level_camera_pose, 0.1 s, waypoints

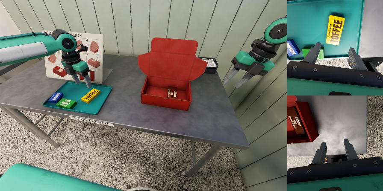R 376 315 402, -20 98 5, 95 21 -23, 43. L -308 380 482, 0 100 0, 90 0 -43, 70. Base. Head 12 44. Camera 500, 0 70 72, 100 0 0
R594579350480598505595521477043 L423595371500600500590500457070 B500500500 E500500

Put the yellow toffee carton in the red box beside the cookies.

R594579350481598506595520478043 L421595371499600500590500457070 E504499
